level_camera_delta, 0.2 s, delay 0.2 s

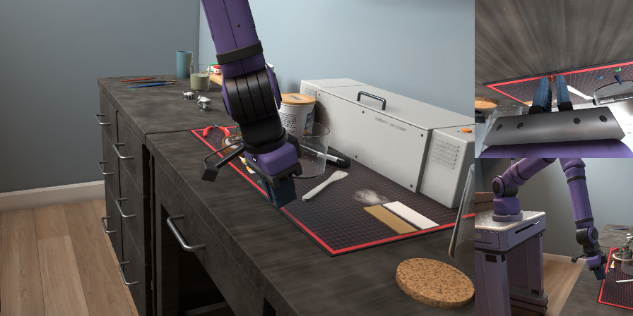R 91 325 690, 33 93 17, -43 -1 91, 13. Camera 358, 2 36 93, 100 -5 0

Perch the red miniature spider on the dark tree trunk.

R488493493510500476497
